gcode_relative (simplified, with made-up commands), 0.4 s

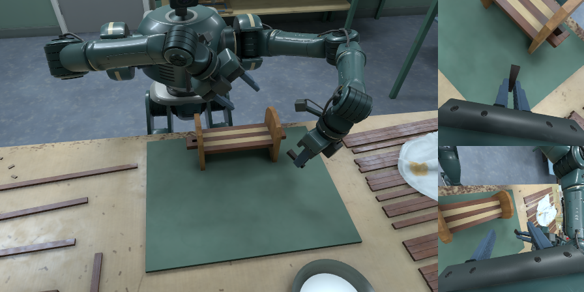R 418 119 259, -15 65 -75, 0 76 66, 66. L 522 259 119, -15 -29 -94, -56 82 -16, 11. Base. Camera 1035 -25 735, -69 10 -72, 14 99 0

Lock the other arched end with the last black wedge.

T2 G91 G1 X-66.9 Y-59.9 Z60.8 A-11.4 B17.9 C30.3 S0.0
